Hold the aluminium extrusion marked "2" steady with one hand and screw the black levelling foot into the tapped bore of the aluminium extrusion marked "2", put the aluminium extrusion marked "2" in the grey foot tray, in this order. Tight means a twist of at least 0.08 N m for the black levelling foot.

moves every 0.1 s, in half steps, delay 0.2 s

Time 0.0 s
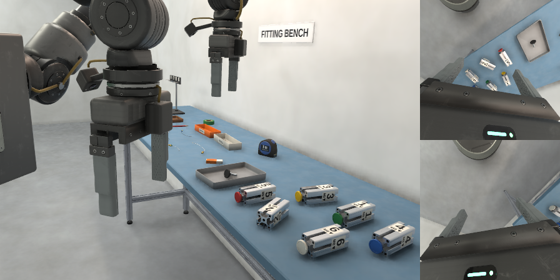C515 R478549357500600500535500594110e440465309 L510528460500600500535500594110e455451491

hold
R500504500 L500504500
R500516500e500516500 L500516500e500516500
R500534500e500534500 L500534500e500534500
R500550500e500550498 L500550500e500548502
R500556500e502554498 L500556500e502552504
R500556500e502552498 L500556500e502552502
R498552498e500550498 L500552498e502550502
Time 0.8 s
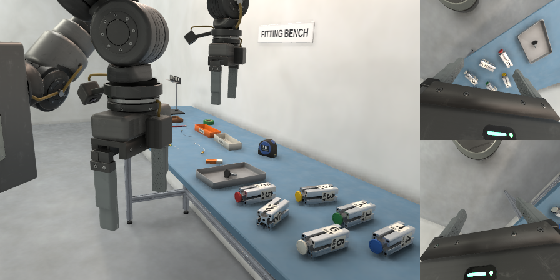C515 R478554357500600500535500594110e440470309 L510534460500600500535500594110e455457491

R498544500e500546500 L500544498e500546500
R498544500e500546500 L498542498e500546500
R500546500e500546500 L498544500e498546500
R500544500e498544500 L500544500e498546500
R500534500e496540502 L500536500e496542496
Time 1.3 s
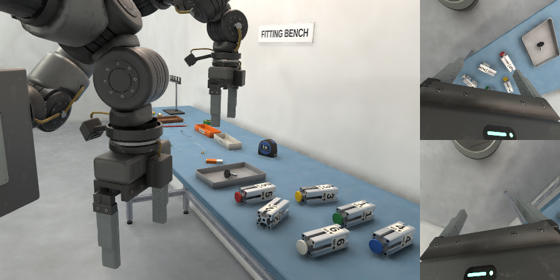C515 R478567357500600500535500594110e441482309 L510546460500600500535500594110e456469492

R500518500e496524502 L500520500e496526496
hold
hold
hold
hold
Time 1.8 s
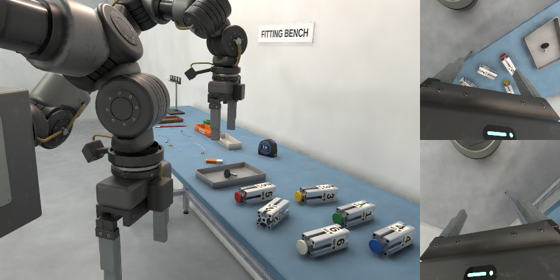C515 R479573357500600500535500594110e440490309 L510553460500600500535500594110e455476491

hold
L528518499496530502460
L557536498492564503460
L587556499487596505460
L601566499483610504467e584544453
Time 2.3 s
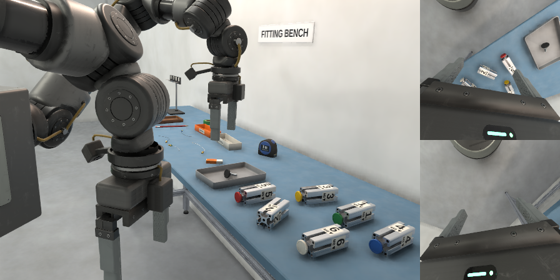C515 R478573357500600500535500594110e440490309 L511554460500600499539501592110e456476491

L603574499482616500500e590554447
L599580499478618498500
L593588498477620493500
L583592499475616491500
L564592499477604489500
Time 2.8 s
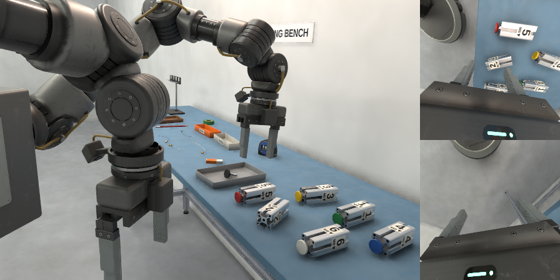C515 R479574357500600500535500594110e440490309 L533569459491599489595511528064e475486479

L544584499479588490500
L524564499483564490500
L510542499487542493500
L502522500492522495500
hold
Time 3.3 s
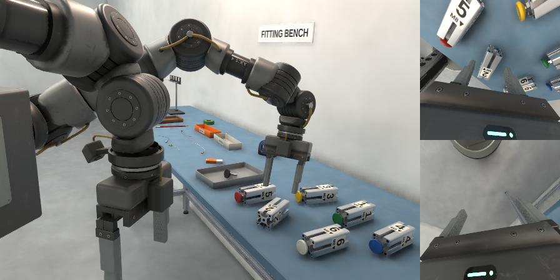C515 R479574357500600500535500594110e440490309 L548589459485597481586503449064e489502470

hold
hold
L497518494500502500500
L495536489500504500500
L493546487
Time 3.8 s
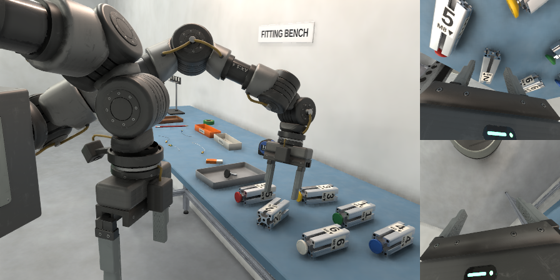C515 R478574357500600500535500594110e440490309 L548592459485597479581500441064e490504470

L495542489500502500500
L493538491
L493532493
L496520496
L498510498
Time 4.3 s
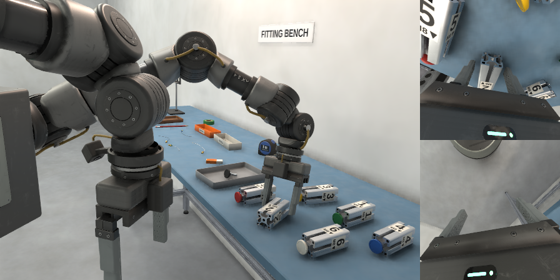C515 R478574357500600500535500594110e440490309 L546602457484597479579500439064e491508471

hold
hold
L498500500
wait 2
R500500500500500500460 L500500500500500500460
R500500500500500500460 L500498500500500500460
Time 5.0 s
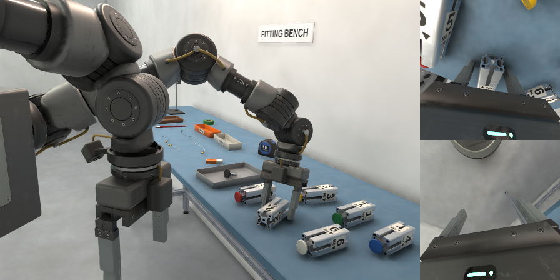C515 R478574357500600500535500594110e440490309 L546604456484597479579500439064e492509471

R500500500500500500460 L500498500500500500460
R500500500500500500471 L500500500500500500460
L500500500500500500460
hold
R501502506506508497500e497498488 L500492500
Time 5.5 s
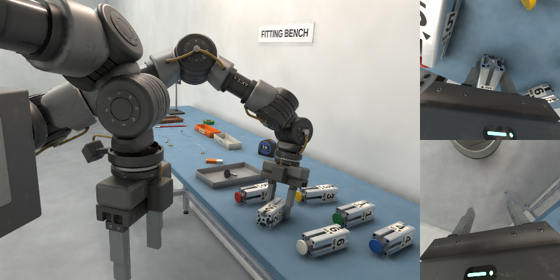C515 R479574357500600500535500594064e440490309 L546604456484597479579500439040e492509471

R504502519517522492500e493500467 L500478498
R507504533530538487500e498514441 L500450498
R507504543540550484500 L498422498
R509504547548556485500 L495406493494516497500
R511502549551556489500 L485416486484544496500
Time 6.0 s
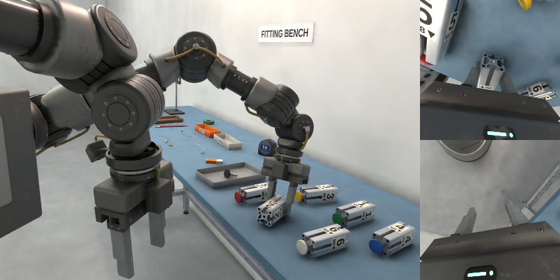C515 R479574360505599509546490588064e439491304 L546601456484597479579500439040e491507471

R513500552555554494500 L473426473471572493500
R513500550557552498500 L456434457461592488500
R513500550558550500500 L442436443454602483500
R511498549560548502500e512598445 L431442432448604478500
R511496547562544507500 L427450428444602474500
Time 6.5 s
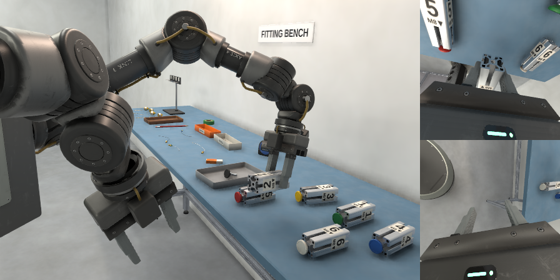C515 R482575372524588542576456548064e442505286 L542582452479594471548485414040e485495471

R513496546563540511500 L425458428443600470500
R517494546565538513500 L426464426439598465500
R515494546567534515500 L426468426438594463500
R515494544569530517500 L424470423434592459500
R515494544570526520500 L424472421430590454500
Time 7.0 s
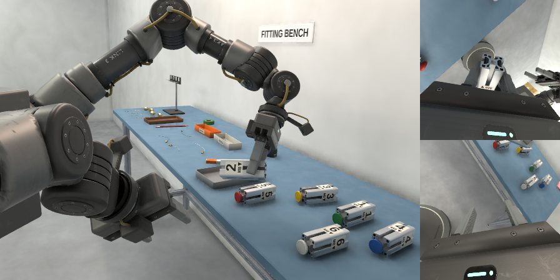C515 R486574383540561568587452493064e444529275 L525570435468583455464445425040e476487478

R515492544570522522500 L424478419429584452500
R516490542572516522500 L426482420427580448500e499518530
R516488538568512521500 L432486424431572448500e503520525
R517490532560508519500 L441492433437560453500e508526521
R511492525547504515500 L453498447450546462500e510526515
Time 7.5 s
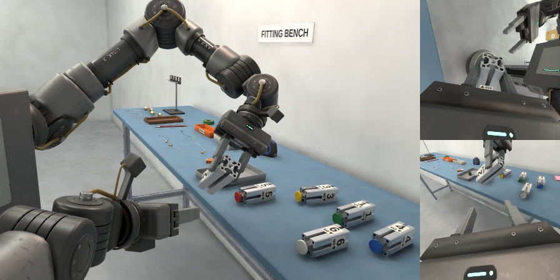C515 R489572394549525584587484454064e442563274 L507565416457567440414450505040e473488484

R508496517533502510500 L470502463465530474500
R505496511520500504500 L484502478478518484500
R501498506510500501500
R500498502 L496500496
hold
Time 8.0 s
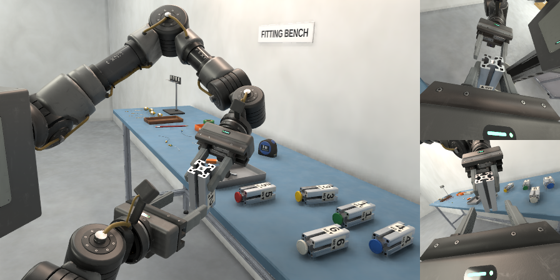C515 R492571399551500586586512450064e438583280 L497564405452556432414486549040e475492487

hold
hold
hold
R510500521 L500498500
R520500540
R524500553
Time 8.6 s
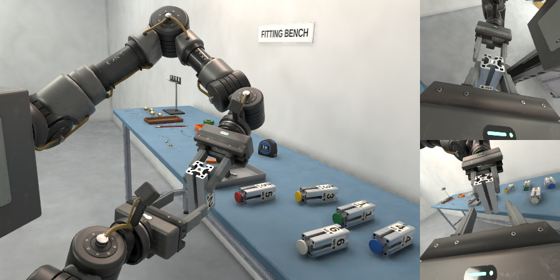C515 R493570399551499586586512450064e438584280 L496564405452555432415488550040e475493487

R525500549
R524498543
R520498536
R514498522
R505500509
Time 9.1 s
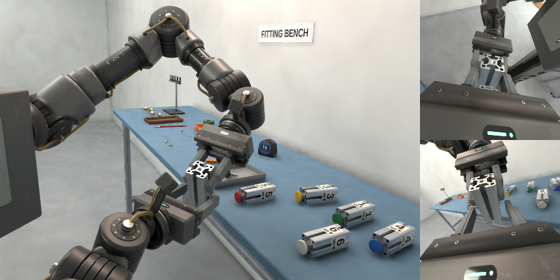C515 R499570411551499586586512450064e443584291 L496564405452555432414488550040e475493487

hold
hold
hold
R500500500500500500460
R500500500500500500460
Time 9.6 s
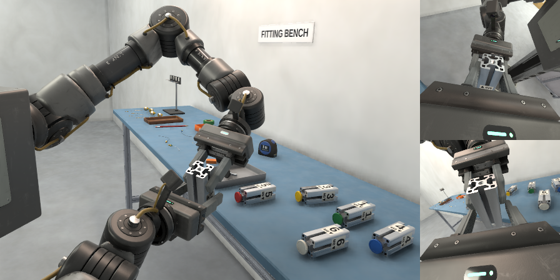C515 R500570413551499586586512450064e444584294 L496564404452555432414488550040e475493487

R500500500500500500460
R500498500500500500460
R498498500500500500490
R498498500500500500490
R498500500500500500490
hold
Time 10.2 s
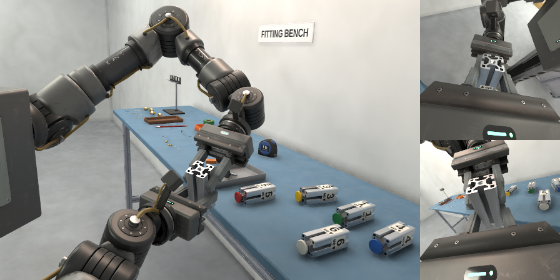C515 R500570413551499586586513450040e444584294 L496564405452555432415488550040e475493487

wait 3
L500500500500500500514
hold
hold
R500498500
hold
hold
L507490511
L521476528
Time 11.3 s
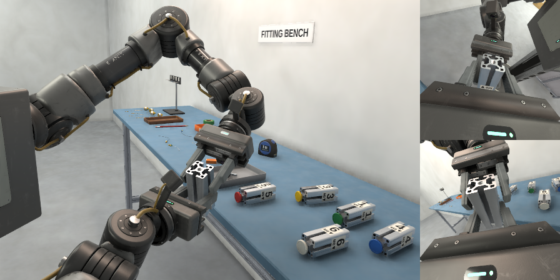C515 R500571413551499586586513450040e444584294 L496564405452555432415487550054e475493487

L533466552510490501500
L537466570530474503500
L532474594548456507500
L528486618559442508500e417424509
L522500635564430507500e411438521
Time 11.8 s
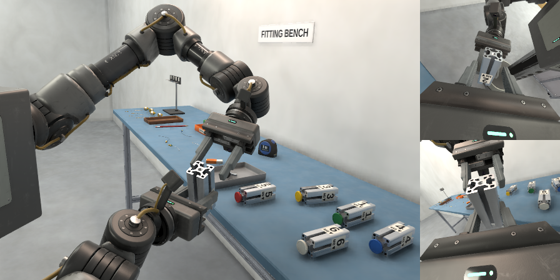C515 R500571413551499586586513450040e444584294 L502559413456560433411483543054e471490490

L516512647562422505500e412458535
L510524650556416500500e418482550
L504530649553414498500e424492548
L500536647547412493500
L500538647541410488500
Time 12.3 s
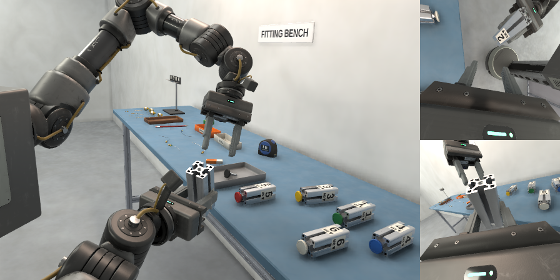C515 R500570413551499586586513450040e444584294 L507559444486586451407472477054e451478498

L499542645534408482500
L499546643529408477500
L499552643523408470500
L501556641518406466500e453530543
L502562635512408459500e463540544
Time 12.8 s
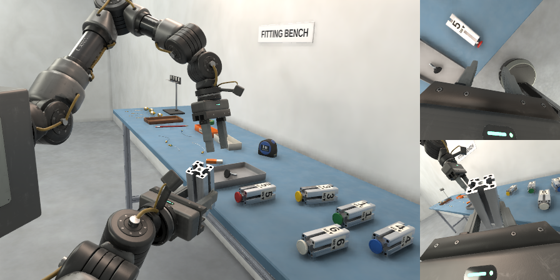C515 R500570413551499586586513450040e444584294 L508569478522596482447496415054e434480509

L502568629509412453500e479552548
L506572613503420450500e495566550
L510572592501432452500e511572545
L513564564498448460500
L512548536499464472500
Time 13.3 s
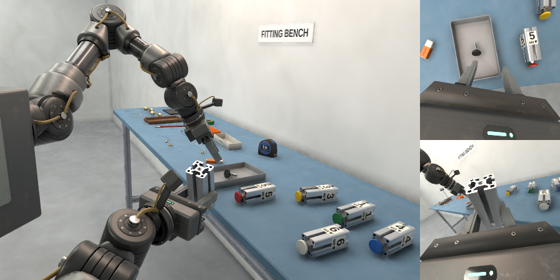C515 R500570413551499586586512450040e444584294 L509584510553583518520509402054e426491520

L508528517500478482500
hold
hold
hold
hold
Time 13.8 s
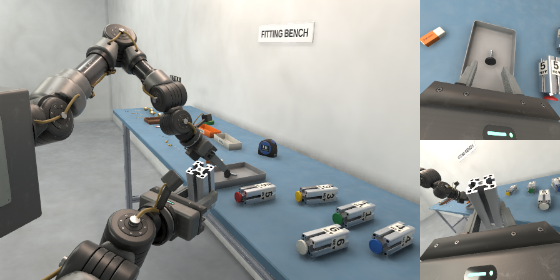C515 R500571413551499586586513450040e444584294 L511594519562571533547500412054e431502526

L512514503500498500500
L523526509
L529532511
L527528513
L521522510
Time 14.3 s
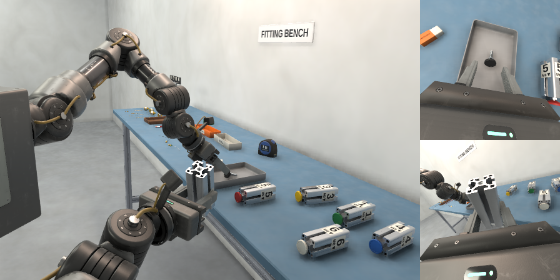C515 R500570413551499586586513450040e444584294 L514597520562571534548500412054e433505526

L517520508
L512512505
L508508505
hold
hold
